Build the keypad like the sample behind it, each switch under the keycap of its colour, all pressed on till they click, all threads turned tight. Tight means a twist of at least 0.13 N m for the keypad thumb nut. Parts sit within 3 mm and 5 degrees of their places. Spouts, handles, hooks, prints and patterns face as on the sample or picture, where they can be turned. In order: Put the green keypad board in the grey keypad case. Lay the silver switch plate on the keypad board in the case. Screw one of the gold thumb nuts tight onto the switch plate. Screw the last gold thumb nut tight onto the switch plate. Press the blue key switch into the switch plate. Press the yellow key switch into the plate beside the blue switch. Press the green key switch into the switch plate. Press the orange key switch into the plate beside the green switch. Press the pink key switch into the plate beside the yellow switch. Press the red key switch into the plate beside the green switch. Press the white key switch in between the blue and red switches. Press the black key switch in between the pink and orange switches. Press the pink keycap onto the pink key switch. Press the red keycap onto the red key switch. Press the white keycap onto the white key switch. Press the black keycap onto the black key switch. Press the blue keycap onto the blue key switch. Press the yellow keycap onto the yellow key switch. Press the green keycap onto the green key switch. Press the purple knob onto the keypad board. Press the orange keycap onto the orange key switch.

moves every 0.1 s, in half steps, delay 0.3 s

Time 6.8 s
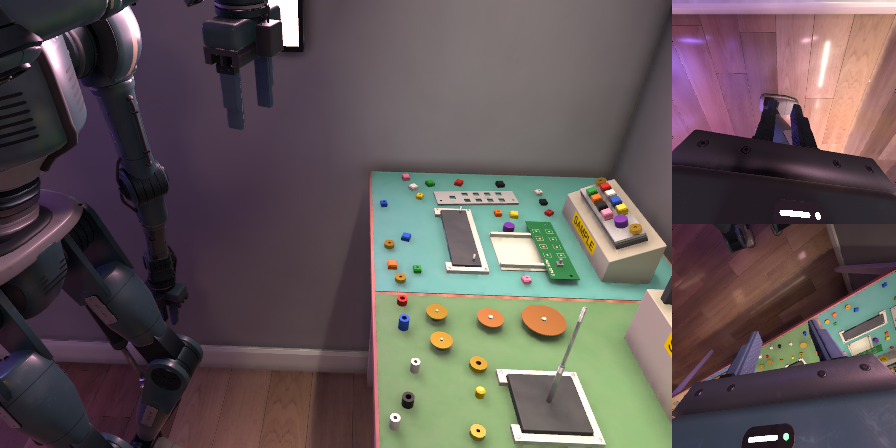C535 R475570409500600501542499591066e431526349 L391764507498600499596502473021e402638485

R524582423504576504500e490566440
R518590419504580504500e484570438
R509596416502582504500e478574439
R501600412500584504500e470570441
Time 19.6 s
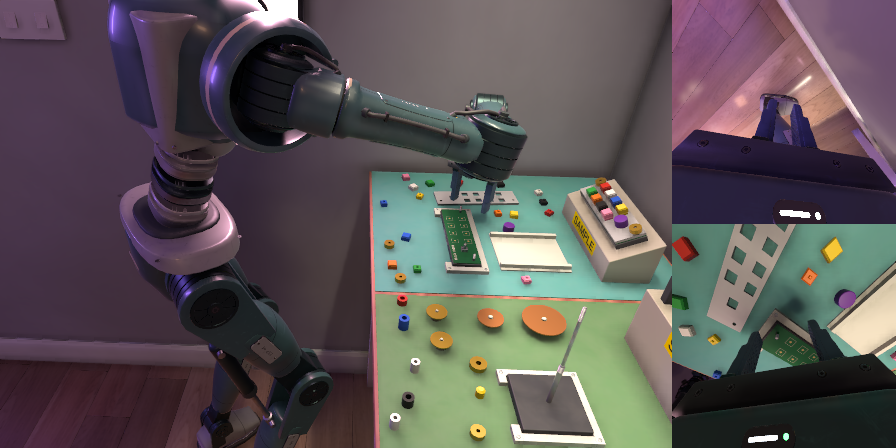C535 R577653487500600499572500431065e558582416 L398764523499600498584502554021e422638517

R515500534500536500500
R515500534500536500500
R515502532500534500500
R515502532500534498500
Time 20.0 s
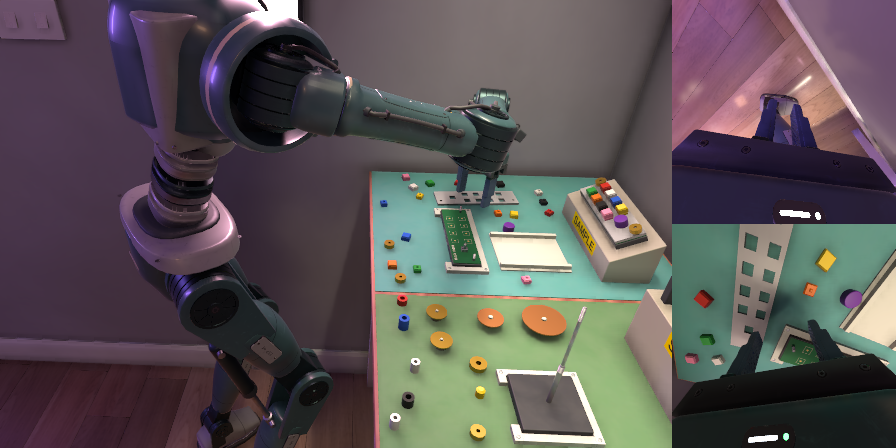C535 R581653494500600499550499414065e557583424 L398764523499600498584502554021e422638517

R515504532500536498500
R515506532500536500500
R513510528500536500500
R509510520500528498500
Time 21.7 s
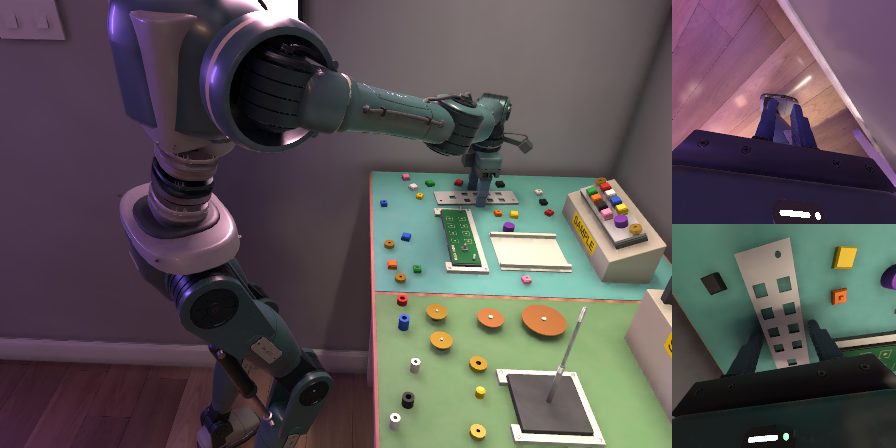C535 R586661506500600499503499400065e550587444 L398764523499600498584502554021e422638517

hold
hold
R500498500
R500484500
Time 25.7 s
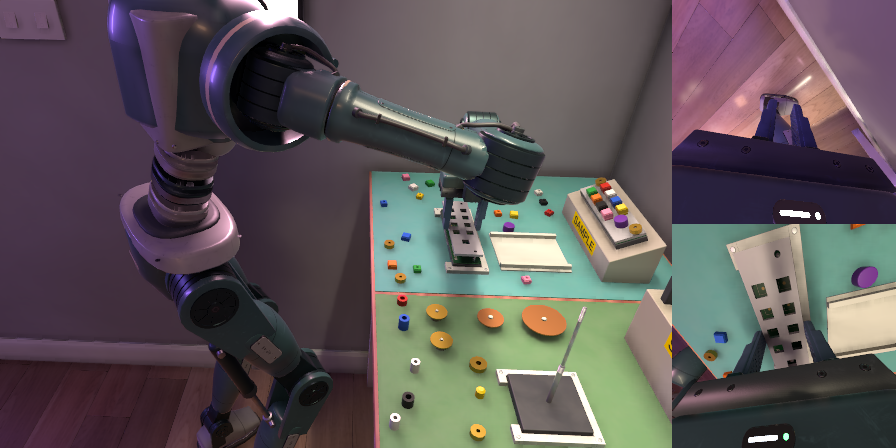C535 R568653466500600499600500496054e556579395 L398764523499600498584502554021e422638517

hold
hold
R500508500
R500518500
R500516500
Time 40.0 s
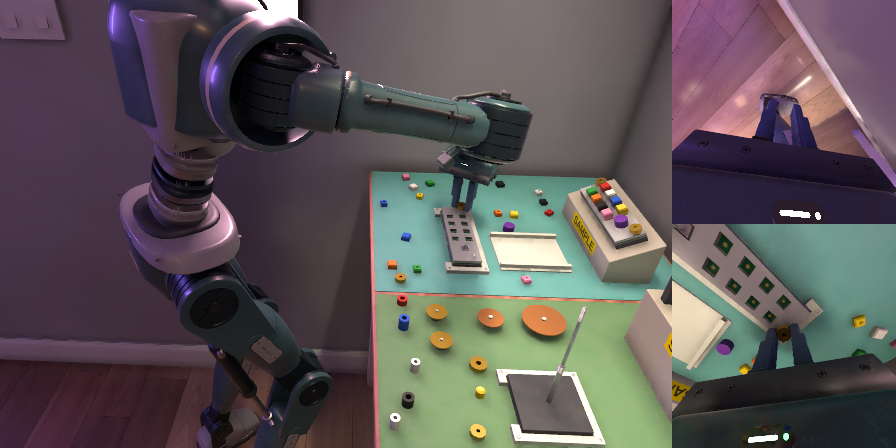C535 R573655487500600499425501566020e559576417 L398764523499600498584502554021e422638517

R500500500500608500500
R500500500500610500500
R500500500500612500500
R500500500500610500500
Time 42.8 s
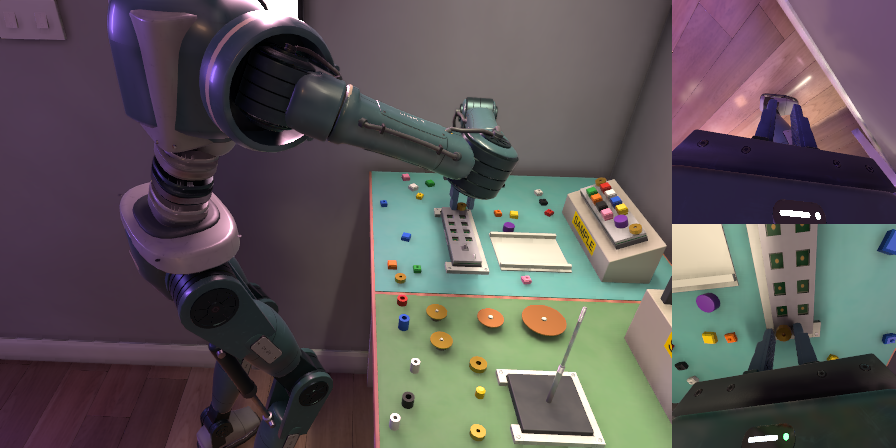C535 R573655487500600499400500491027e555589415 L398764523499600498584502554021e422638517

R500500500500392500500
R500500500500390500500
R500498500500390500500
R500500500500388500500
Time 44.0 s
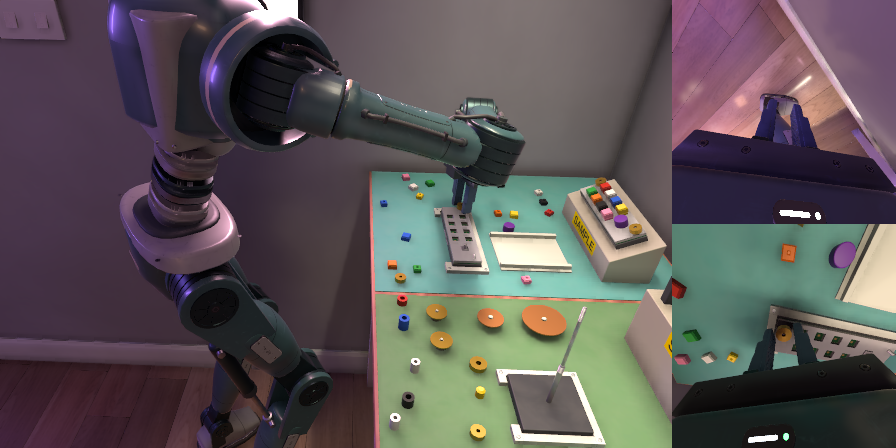C535 R573655486500600499549499413027e557584416 L398764523499600498584502554021e422638517

R500500500500388500500
R500500500500390502500
R500500500500390502500e504484504
R500500500500390500500
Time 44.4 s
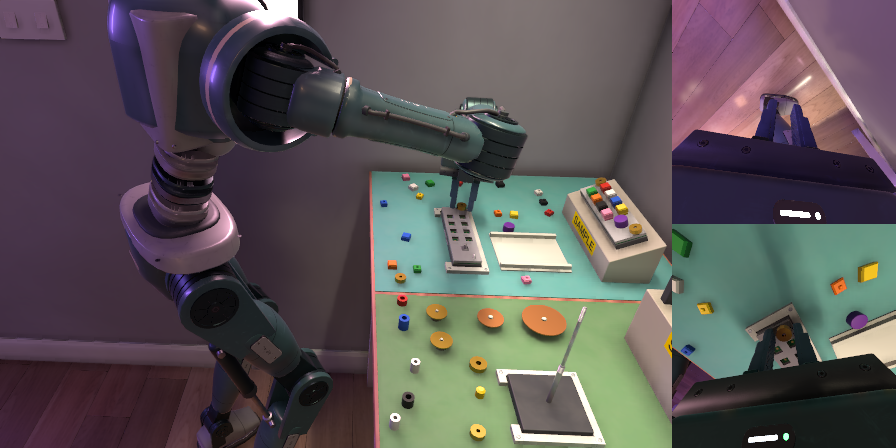C535 R573655487501600499598499478027e558582416 L398764523499600498584502554021e422638517

R500498500502390500500
R500500500500388500500
R500500500500390500500
R500500500500390500500
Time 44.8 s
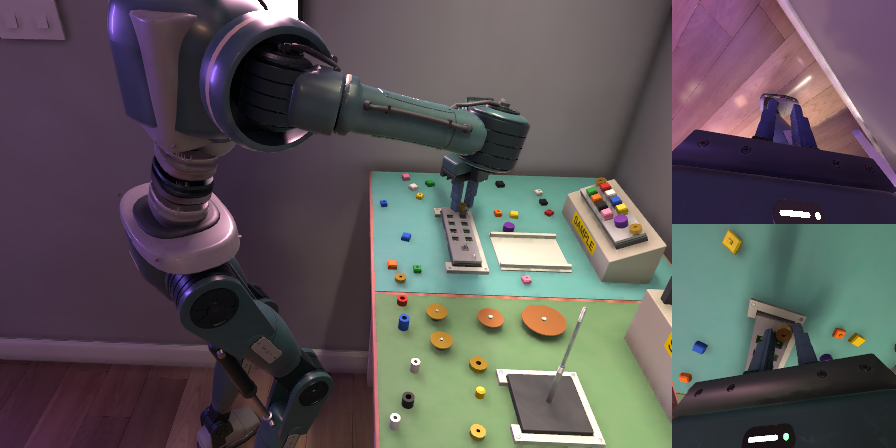C535 R573655487500600499582501557027e558579417 L398764523499600498584502554021e422638517

R500500500500390500500
R500500500500388500500
R500500500500390500500
R500500500500392500500
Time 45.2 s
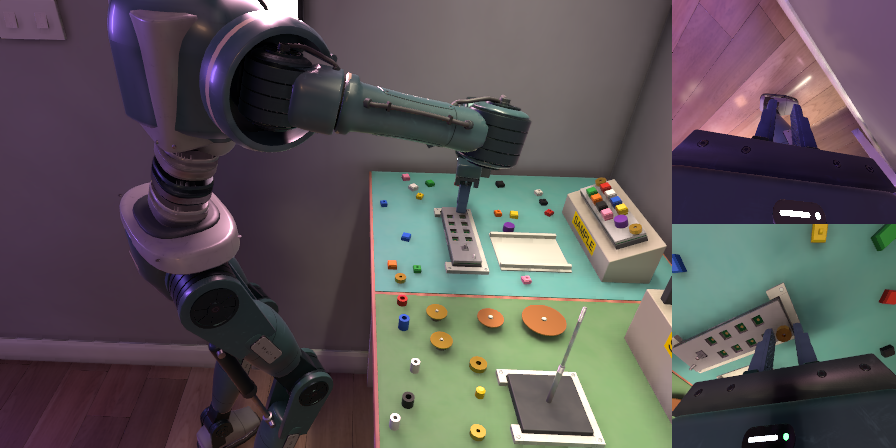C535 R573655487500600499513501599027e559578417 L398764523499600498584502554021e422638517

R500500500500390500500
R500500500500396500500
R500500500500436500500
R500500500500476500500
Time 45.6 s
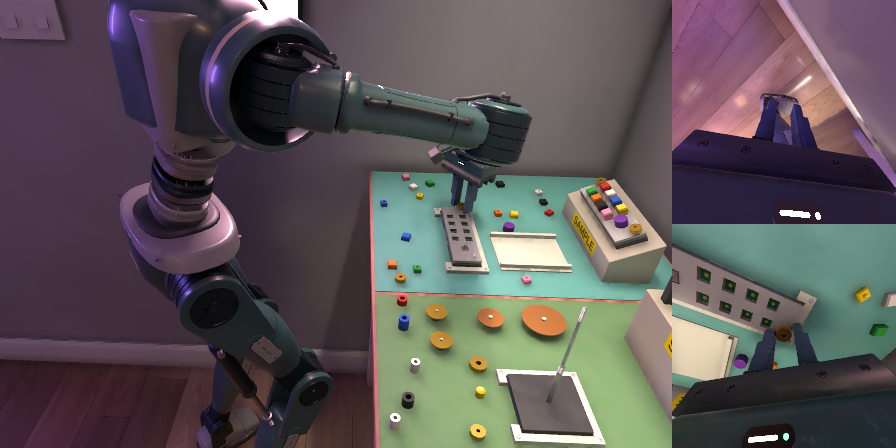C535 R573655487500600499436501577027e559577417 L398764523499600498584502554021e422638517

hold
R500500500500500500483
hold
hold
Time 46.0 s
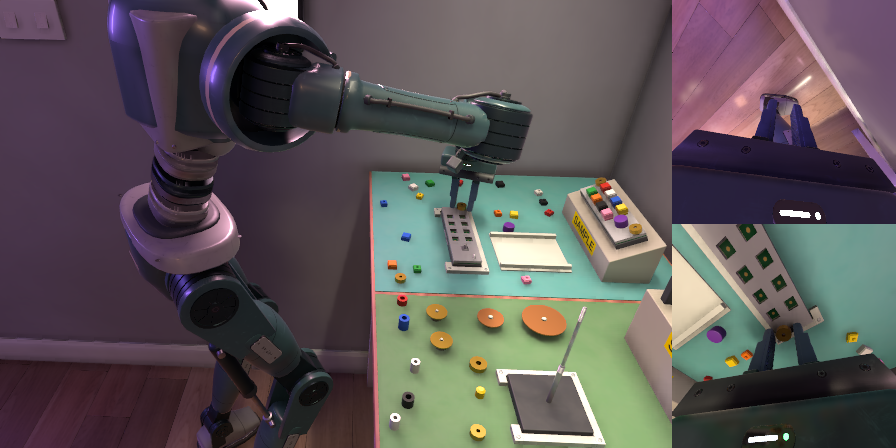C535 R573655487500600499407501536027e559576417 L398764523499600498584502554021e422638517

hold
hold
hold
R500500500500546500500
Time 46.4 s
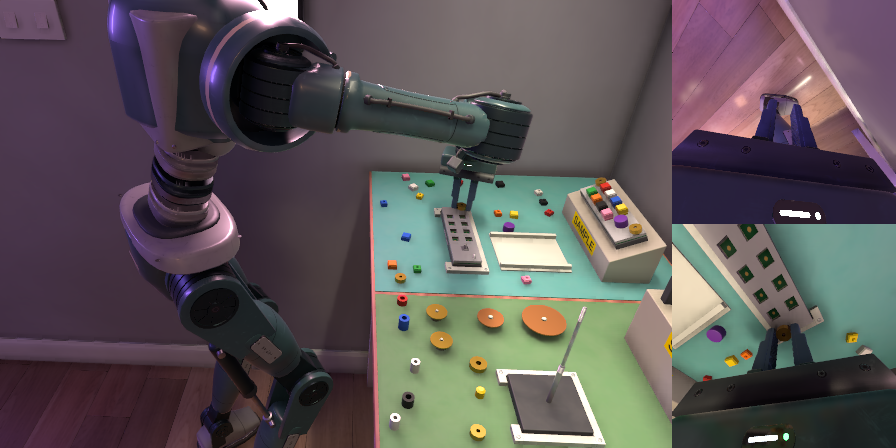C535 R573655487500600499407501536020e559576417 L398764523499600498584502554021e422638517

R500500500500594500500
R500500500500608500500
R500500500500610500500e500500500
R500500500500610500500
R500500500500610500500
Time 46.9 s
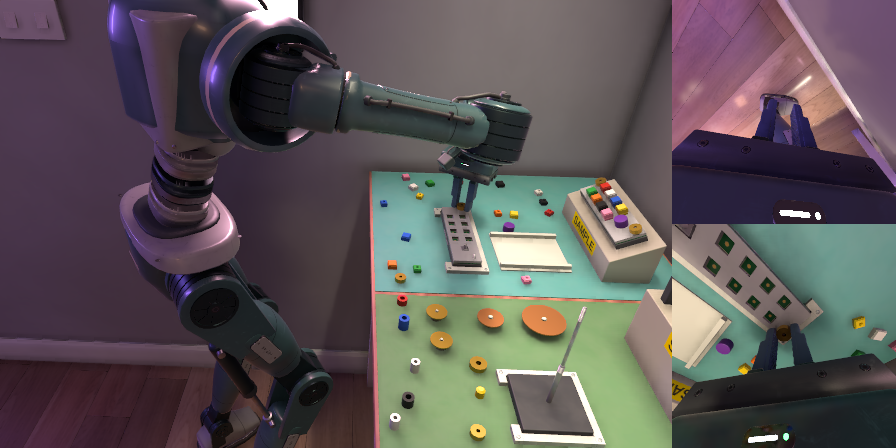C535 R573655487500600499424501565020e559577417 L398764523499600498584502554021e422638517

R500500500500612500500
R500500500500612500500
R500500500500610500500
R500500500500610500500
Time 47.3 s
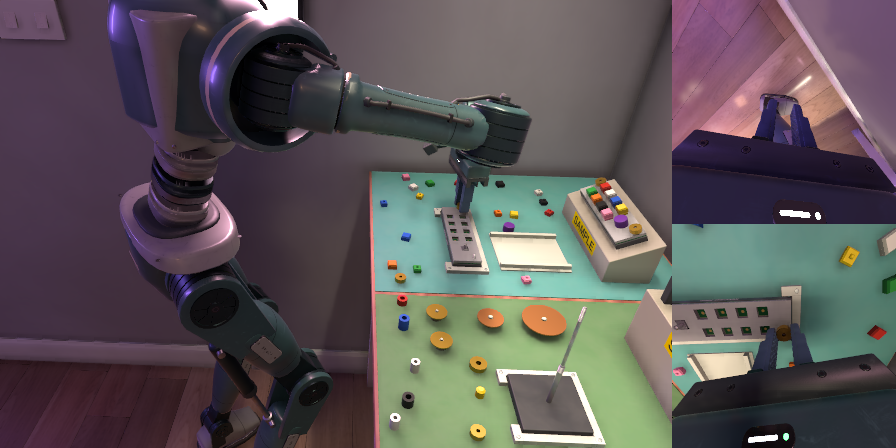C535 R573655487500600499496501600020e559578417 L398764523499600498584502554021e422638517

R500500500500612500500
R500500500500610500500
R500500500500610500500
R500500500500612500500e500500500
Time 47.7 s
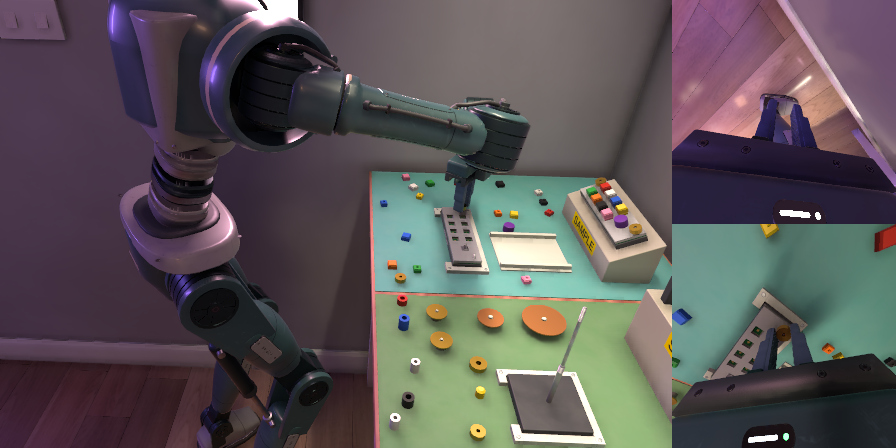C535 R573655487500600499572501569020e558579416 L398764523499600498584502554021e422638517

R500500500500610500500
R500500500500610500500
R500500500500610500500
R500500500500608500500
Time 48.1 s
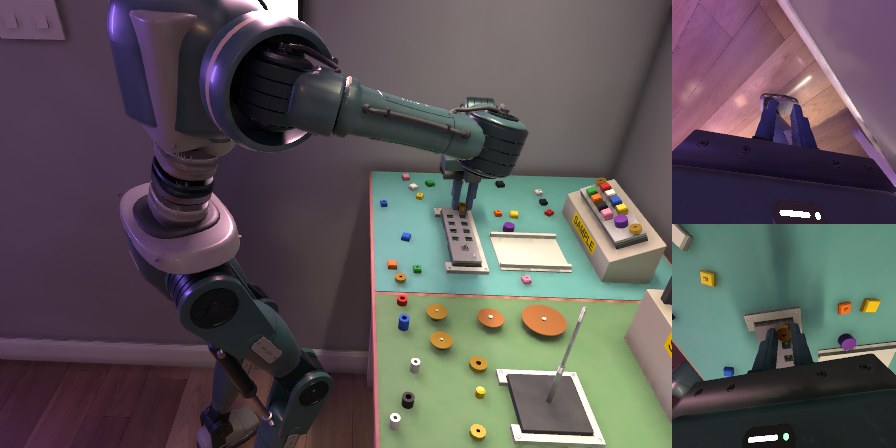C535 R573655487500600499600500493020e558581416 L398764523499600498584502554021e422638517

R500500500500612500500
R500500500500612500500
R500500500500610500500
R500500500500610500500
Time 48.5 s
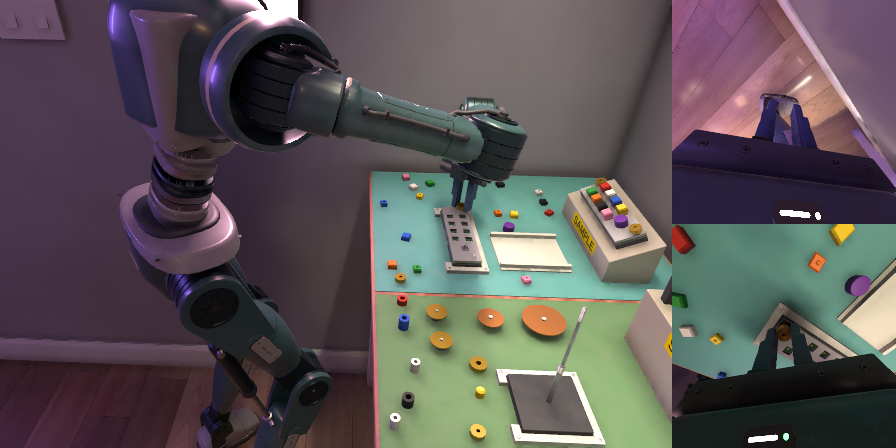C535 R573655487500600499563499423020e557582416 L398764523499600498584502554021e422638517

R500500500500610500500
R500500500500610500500
R500500500500610500500
R500500500500612500500
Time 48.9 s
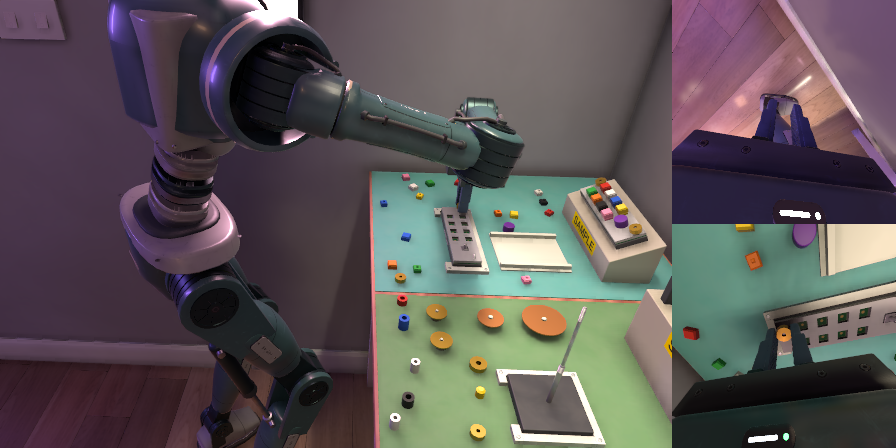C535 R573655487500600499485499401020e557585415 L398764523499600498584502554021e422638517

R500500500500612500500
R500500500500602500510e498504500
R500500500500564500506
hold
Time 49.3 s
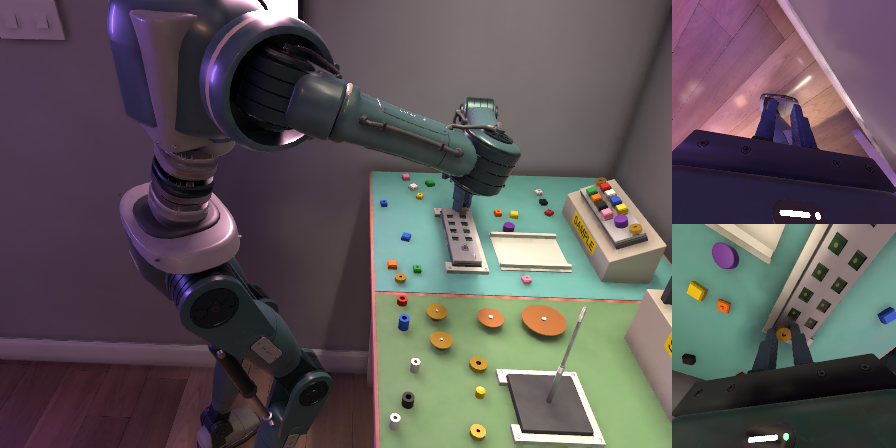C535 R573655487500600499416500445020e556588415 L398764523499600498584502554021e422638517

hold
R500500500500492500500
R500500500500454500500
R500500500500412500500
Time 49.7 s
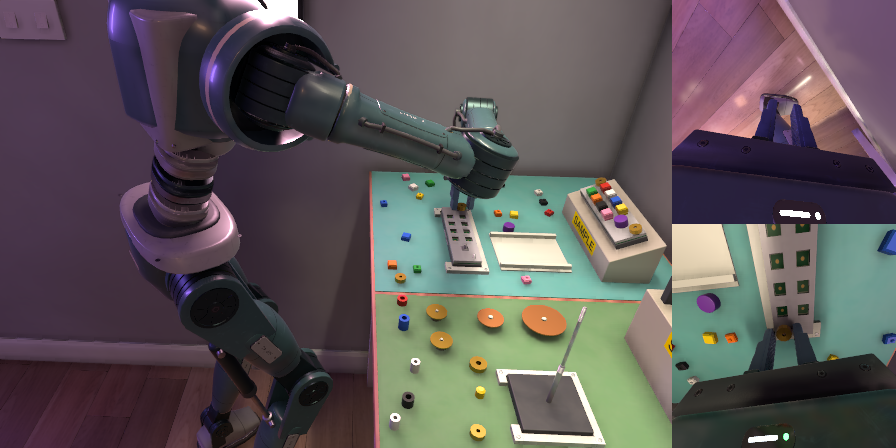C535 R573655487501600499400500491026e555588415 L398764523499600498584502554021e421638517

R500500500500394500500
R500500500500390500500
R500500500500392500500
R500500500500390500500
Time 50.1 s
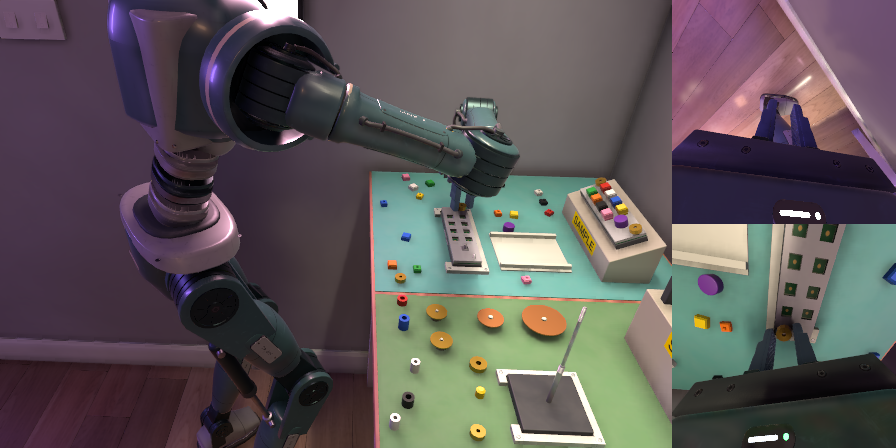C535 R573655487500600499409500459026e556587415 L398764523499600498584502554021e421638517

R500498500500388500500
R500500500500392500500
R500500500500392500500
R500500500500390500500
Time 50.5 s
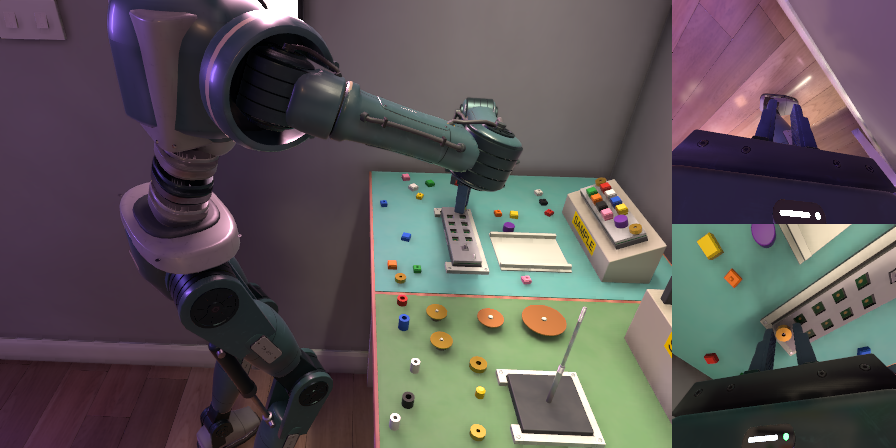C535 R573655487500600499469499405026e557585415 L398764523499600498584502554021e421638517

R500500500500388500500
R500500500500388500500
R500500500500390500500
R500500500502390500500
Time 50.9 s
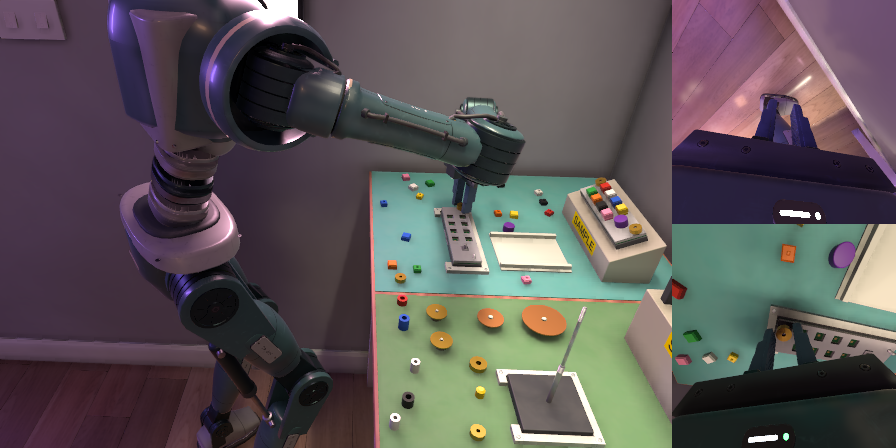C535 R573655487500600499548499412026e557583416 L398764523499600498584502554021e421638517

R500500500500388500500
R500498500500390500500
R500498502500390500500e504486504
R500500500500390500500
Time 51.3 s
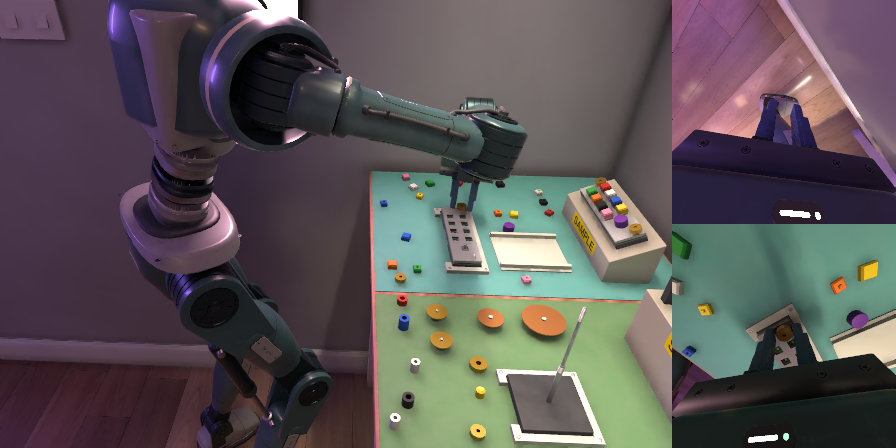C535 R573655487500600499597499477026e558582416 L398764523499600498584502554021e421638517

R500500500500388500500
R500500500500388502500
R500500500500392500500
R500500500500390500500
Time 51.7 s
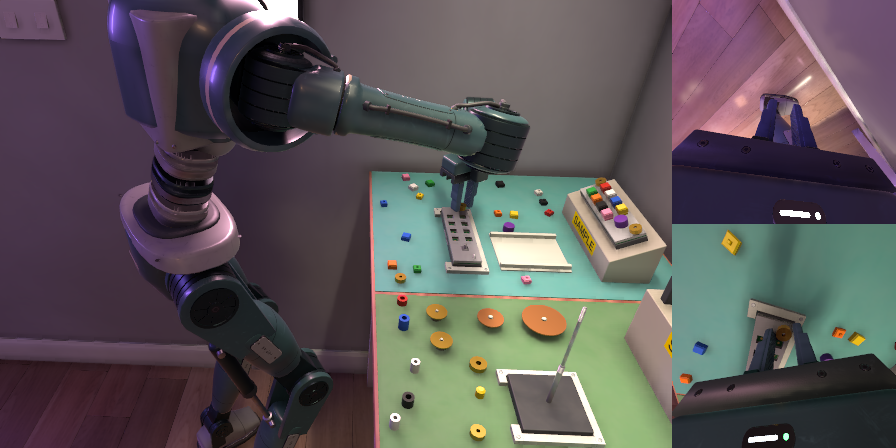C535 R573655487501600499583500556026e558579416 L398764523499600498584502554021e422638517

R500500500500388500500
R500500500500390500500
R500500500500390500500
R500500500500392500500
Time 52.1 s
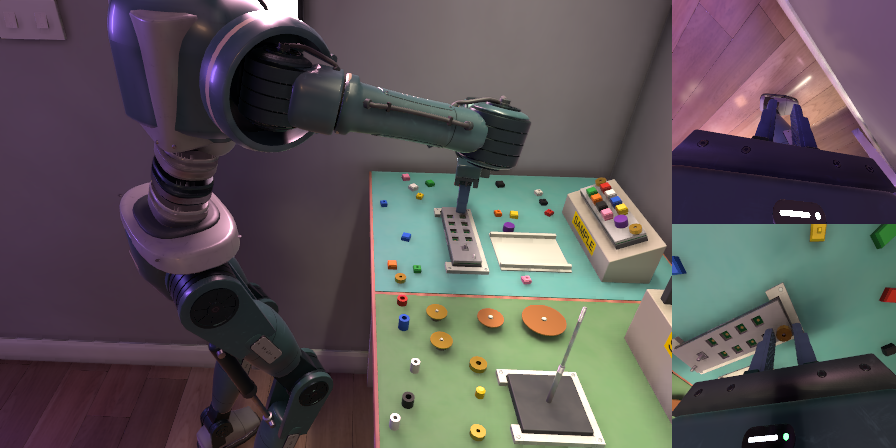C535 R573655487500600499514501599026e559578417 L398764523499600498584502554021e422638517

R500500500500390500500
R500500500500396500500
R500500500500436500500
R500500500500478500500
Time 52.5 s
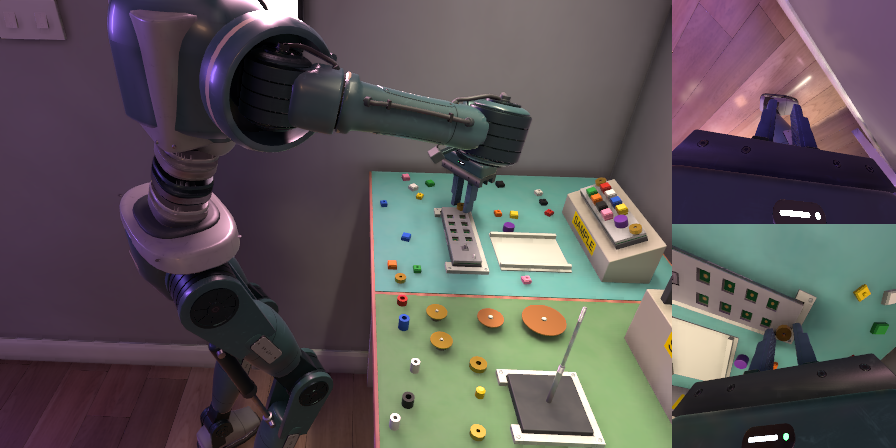C535 R573655487500600499437501578026e559577417 L398764523499600498584502554021e422638517

hold
R500500500500500500484
hold
hold
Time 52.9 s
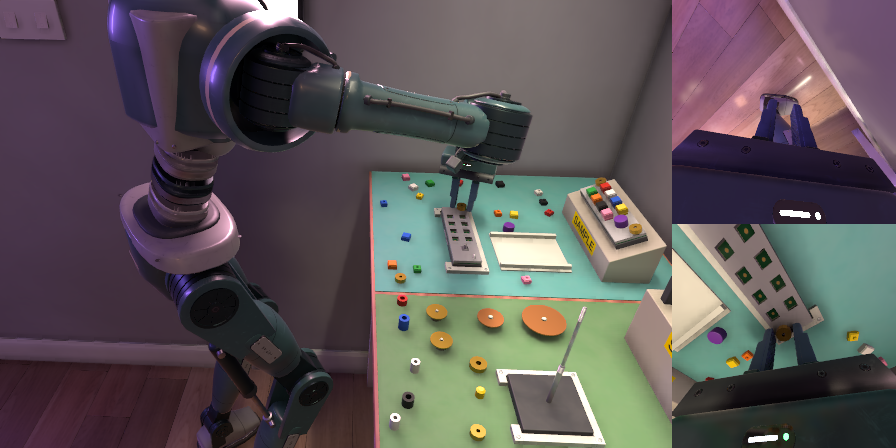C535 R573655487500600499408500538026e559576417 L398764523499600498584502554021e422638517

hold
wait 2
R500500500500546500500
R500500500500592500500e500498500
R500500500500608500500
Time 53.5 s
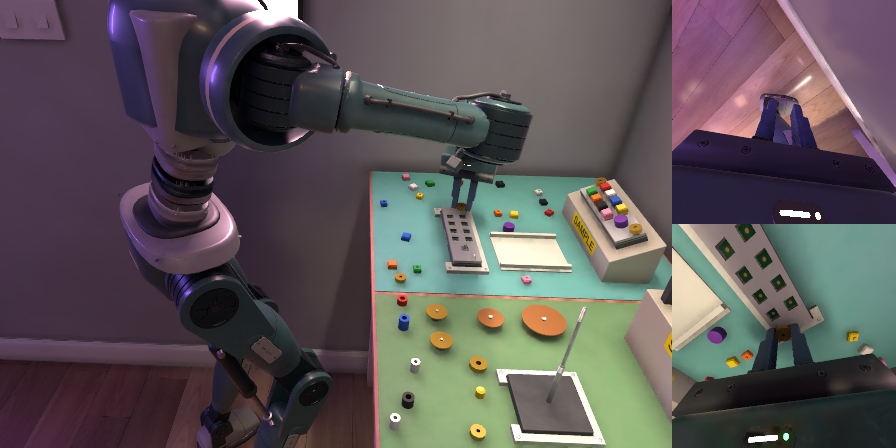C535 R573655487500600499408501538020e559576417 L398764523499600498584502554021e422638517

R500500500500610500500
R500500500500610500500
R500500500500610500500
R500500500500610500500
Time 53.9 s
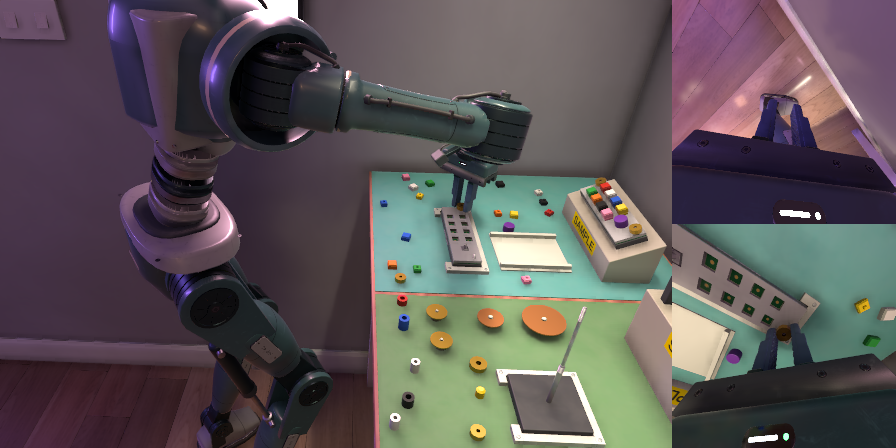C535 R573655487500600499441501581020e559576417 L398764523499600498584502554021e421638517

R500500500500610500500
R500500500500610500500
R500500500500610500500
R500500500500610500500
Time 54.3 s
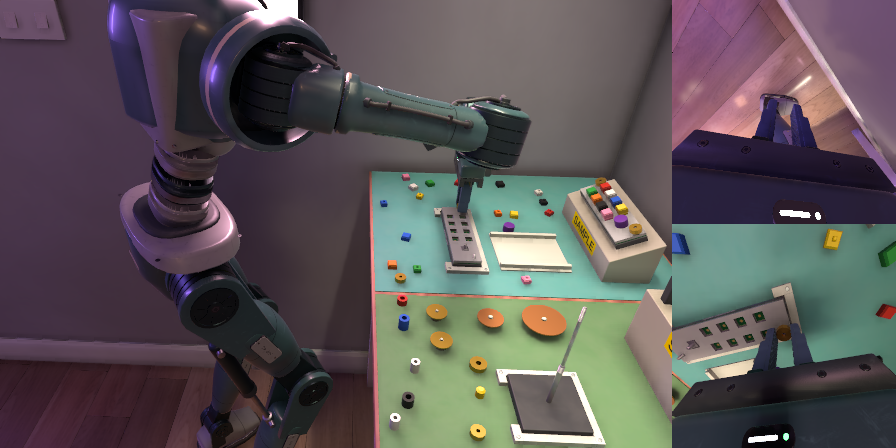C535 R573655487500600499519501598020e559578417 L398764523499600498584502554021e421638517

R500500500500610500500e500502500
R500500500500610500500
R500500500500610500500
R500500500500610500500
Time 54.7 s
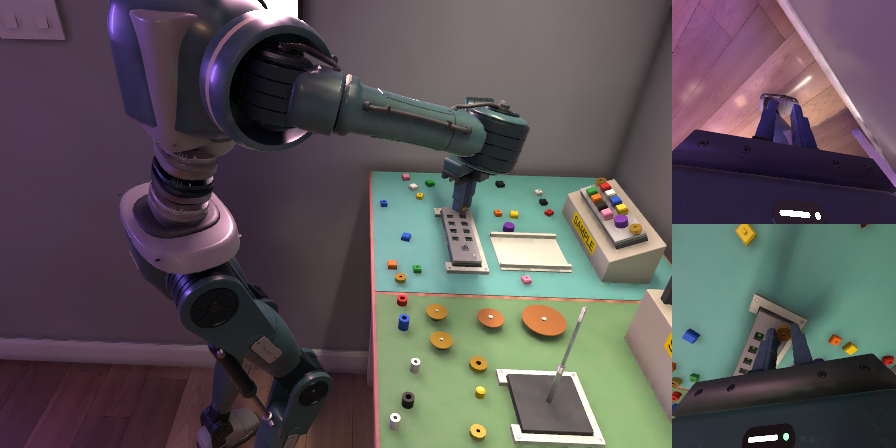C535 R573655487500600499585500552020e558580416 L398764523499600498584502554021e421638517

R500500500500612500500
R500500500500612500500
R500500500500610500500
R500500500500610500500
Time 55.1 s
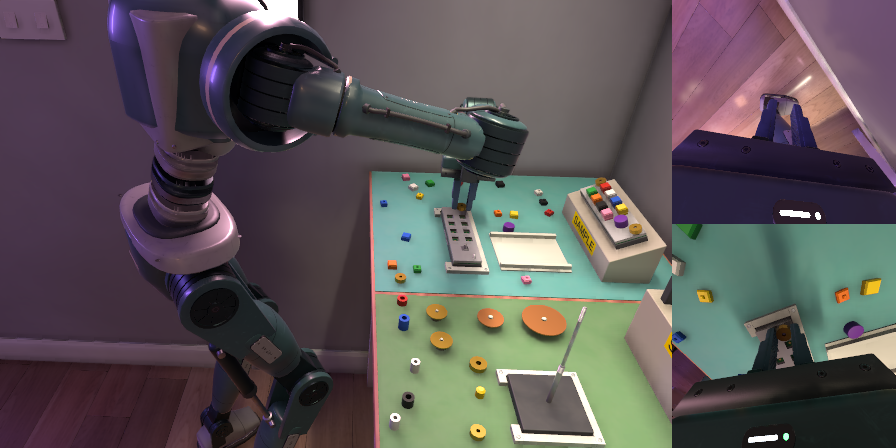C535 R573655487500600499596499473020e558581416 L398764523499600498584502554021e422638517

R500500500500610500500
R500500500500610500500
R500500500500612500500e498506498
R500500500500612500500
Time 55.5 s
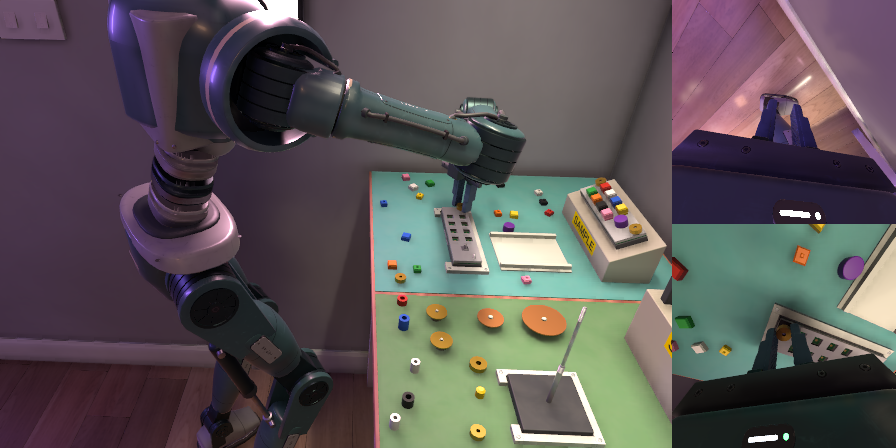C535 R573655487500600499545499411020e557583416 L398764523499600498584502554021e422638517

R500500500500610500500
R500500500500610500500
R500500500500610500500
R500500500500612500500
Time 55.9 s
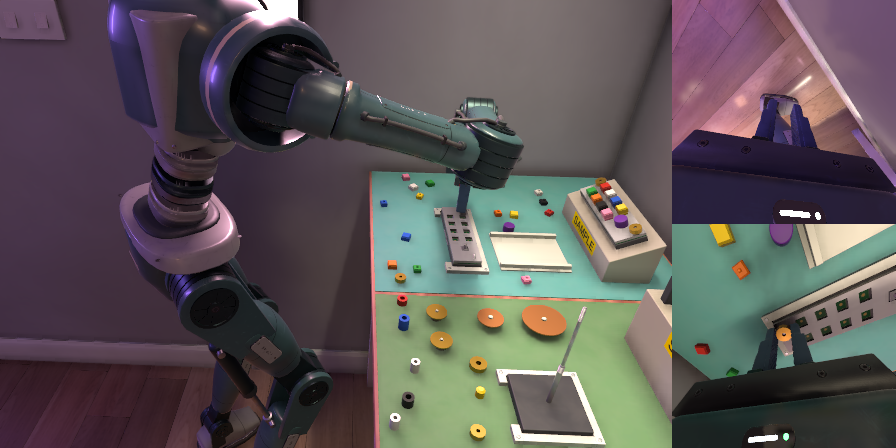C535 R573655487500600499464499407020e557585415 L398764523499600498584502554021e422638517

R500500500500604500510
R500500500500564500506
Re502496500
hold
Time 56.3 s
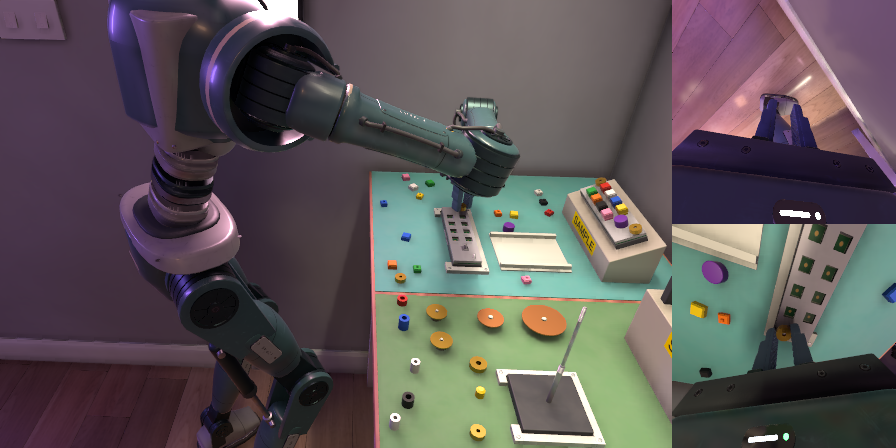C535 R573655487500600499407500464020e556588415 L398764523499600498584502554021e422638517

R500500500500492500500
R500500500500454500500
R500500500500412500500
R500500500500392500500
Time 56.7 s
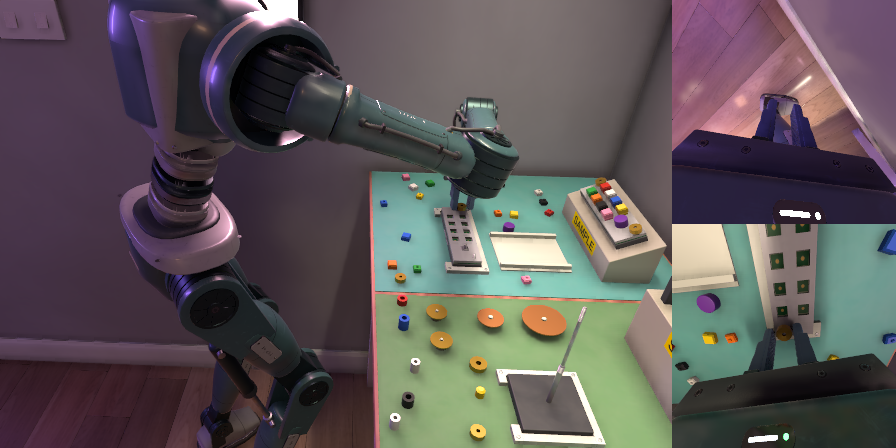C535 R573655487500600499400500491026e556588415 L398764523499600498584502554021e422638517

R500500500500390500500
R500500500500390500500
R500500500500388500500
R500498500500390500500
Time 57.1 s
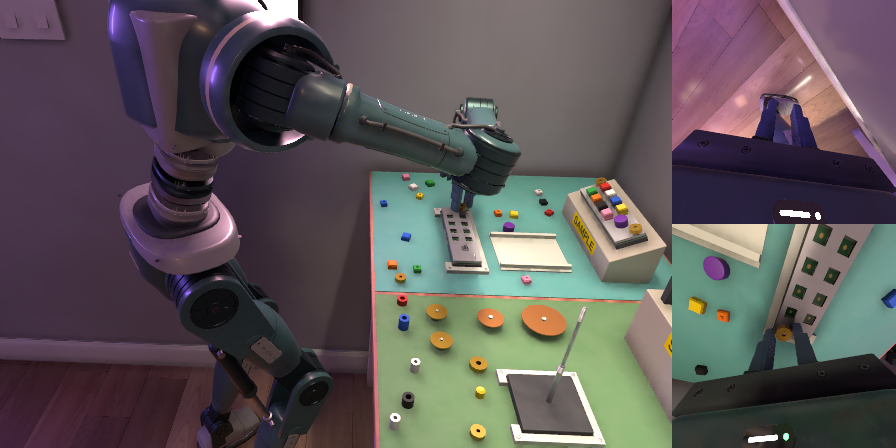C535 R573655487500600499419500441026e556587415 L398764523499600498584502554021e422638517

R500500500500390500500
R500500500500390500500
R500500500500392500500
R500498500500390500500
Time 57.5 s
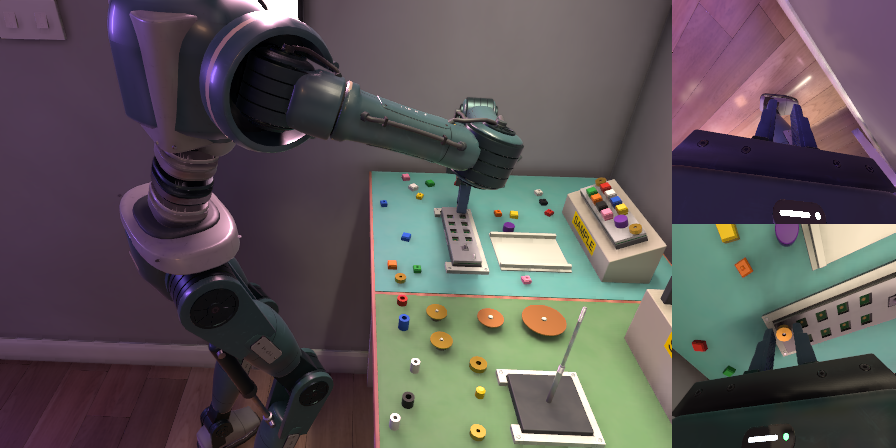C535 R573655487500600499489499401026e557585415 L398764523499600498584502554021e422638517

R500500500500390500500
R500500500500390500500e504484502
R500500500500390500500
R500500500500388502500
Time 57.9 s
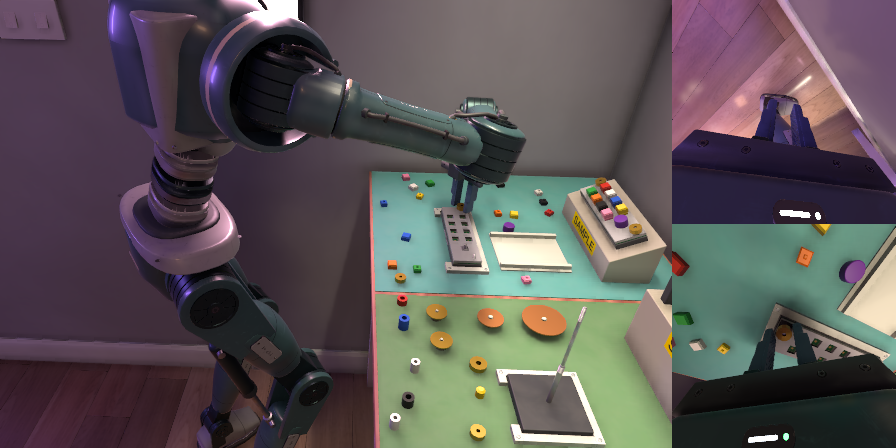C535 R573655487500600499566499424026e557583416 L398764523499600498584502554021e422638517

R500500500500388502500
R500498500502390500500
R500500500502390500500
R500500500500388500500
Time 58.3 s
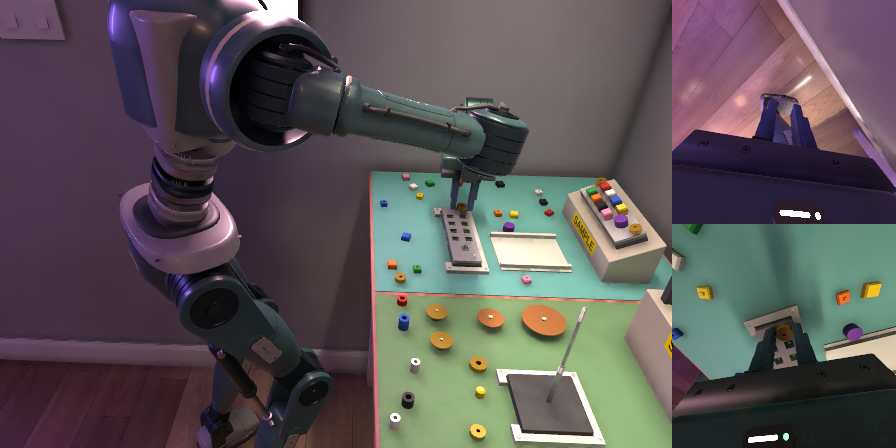C535 R573655486500600499600500497026e558580416 L398764523499600498584502554021e422638517

R500500500500390500500
R500500500500388500500
R500500500500388500500
R500500502500390500500
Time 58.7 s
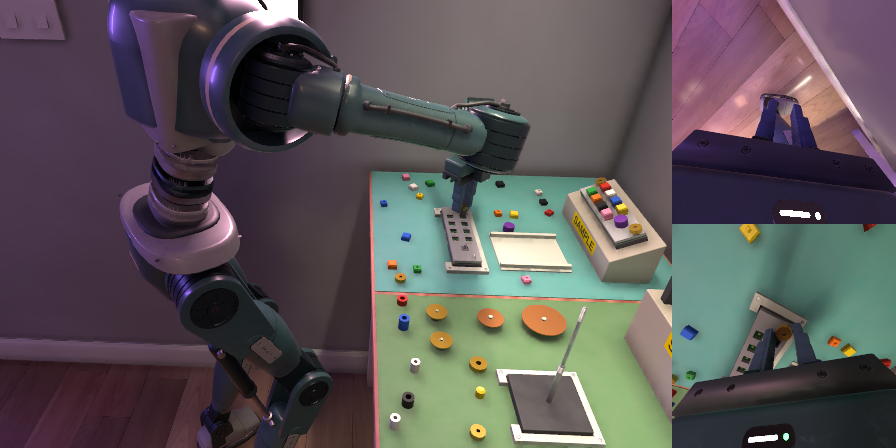C535 R573655486500600499570501571026e558579416 L398764523499600498584502554021e422638517

R500500500500390500500
R500500500500390500500
R500500498500390500500
R500500500500390500500e502488502
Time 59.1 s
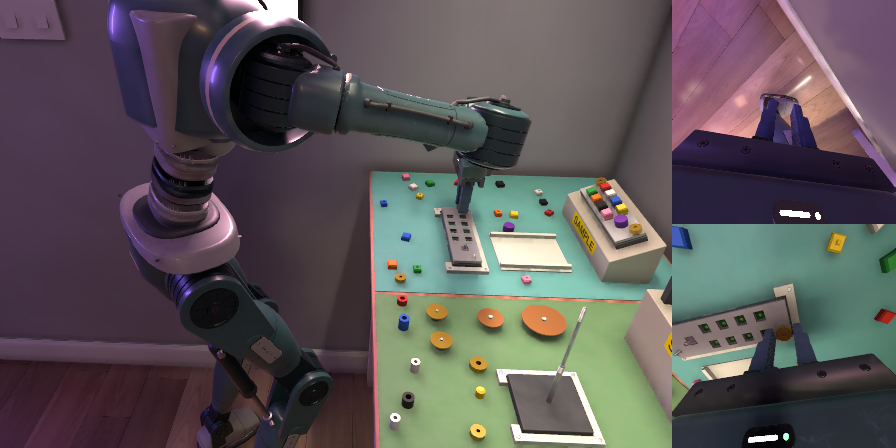C535 R573655487500600499494501600026e559578417 L398764523499600498584502554021e422638517

R500500500500396500500
R500500500500436500500
R500500500500478500500
hold
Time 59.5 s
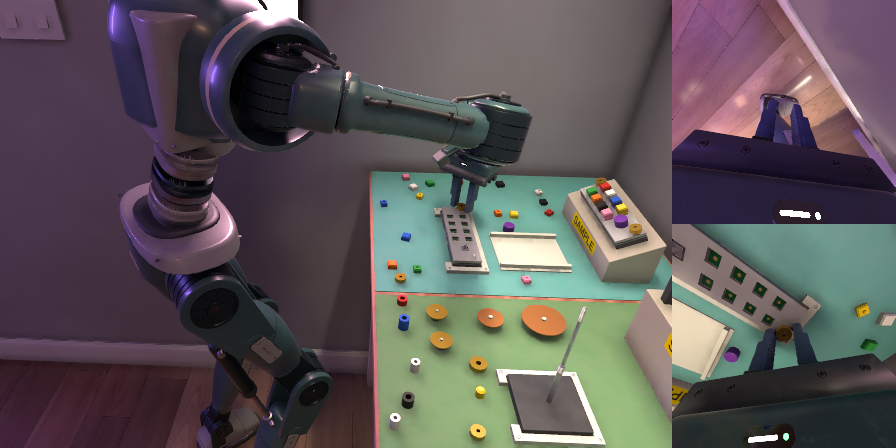C535 R573655486500600499422501563026e559576417 L398764523499600498584502554021e422638517

R500500500500500500484
hold
hold
hold
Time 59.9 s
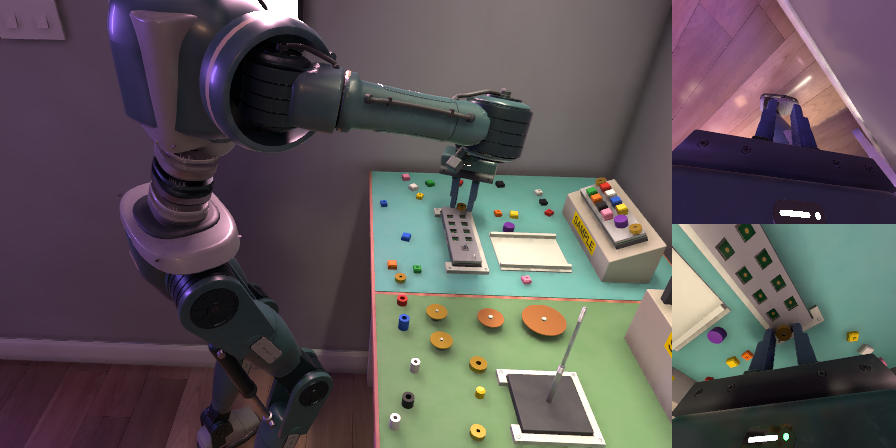C535 R573655487500600499408501538026e559576417 L398764523499600498584502554021e422638517

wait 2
R500500500500546500500
R500500500500592500500
R500500500500610500500
R500500500500610500500
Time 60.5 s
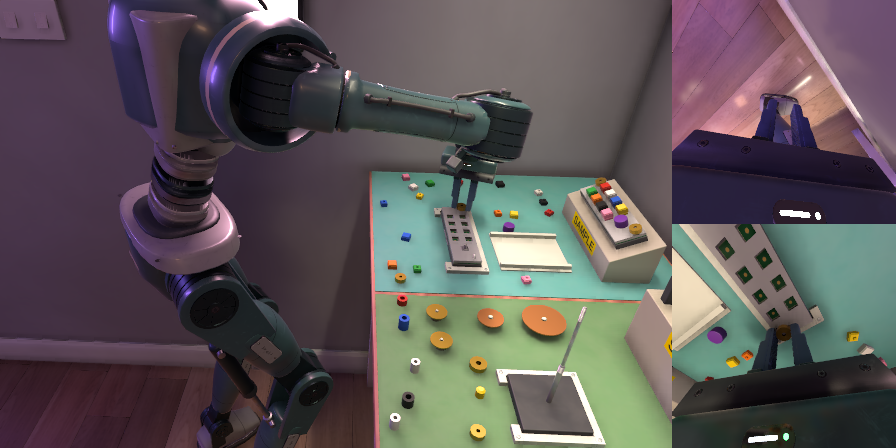C535 R573655487500600499408501538020e559576417 L398764523499600498584502554021e422638517

R500500500500610500500
R500500500500610500500
R500500500500610500500
R500500500500610500500
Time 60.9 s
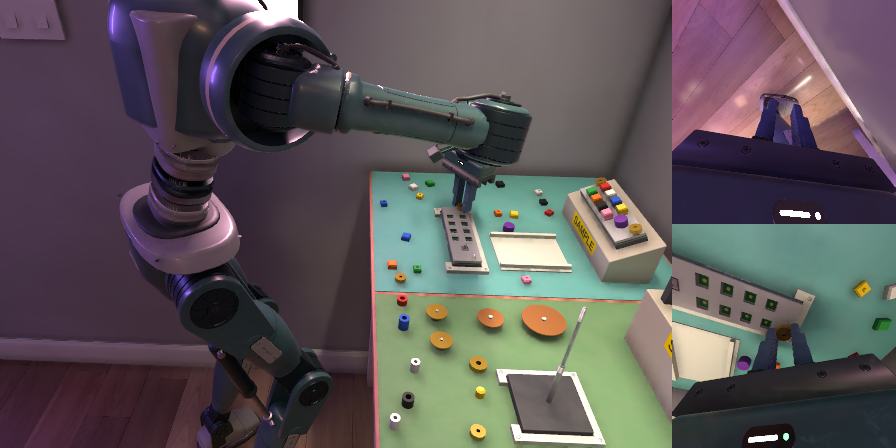C535 R573655487500600499459501591020e559577417 L398764523499600498584502554021e422638517

R500500500500610500500e500500500
R500500500500612500500
R500500500500612500500
R500500500500612500500
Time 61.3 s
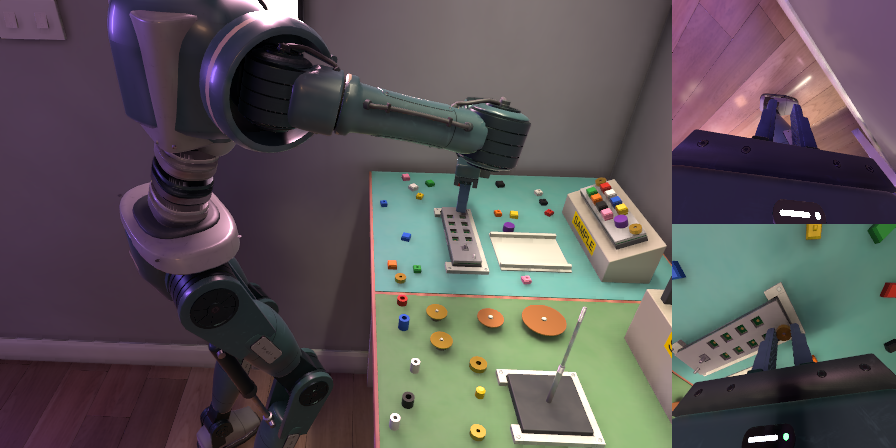C535 R573655487500600499538501592020e558579416 L398764523499600498584502554021e422638517

R500500500500610500500
R500500500500610500500
R500500500500610500500
R500500500500612500500
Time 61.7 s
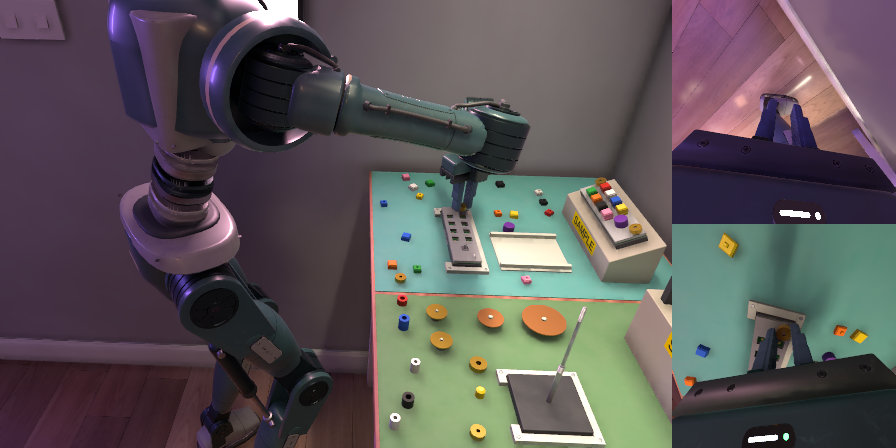C535 R573655487500600499594500534020e558580416 L398764523499600498584502554021e422638517

R500500500500612500500
R500500500500610500500
R500500500500608500500
R500500500500610500500e498506500
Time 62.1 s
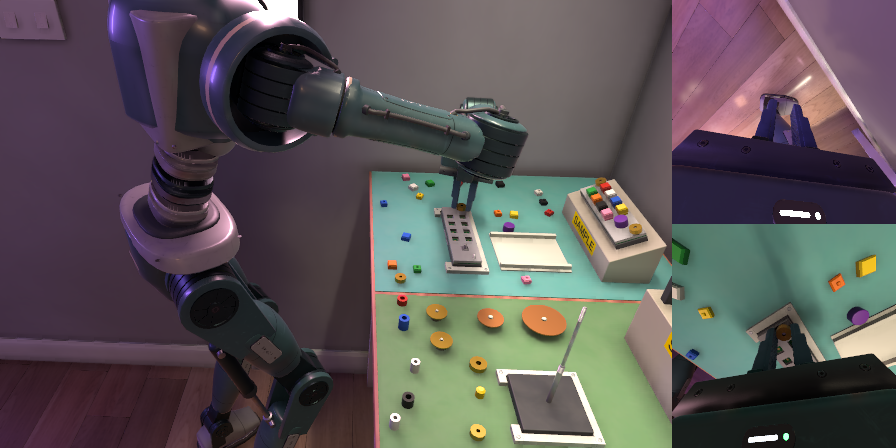C535 R573655487500600499588499453020e558582416 L398764523499600498584502554021e422638517

R500500500500610500500
R500500500500612500500
R500500500500610500500
R500500500500612500500
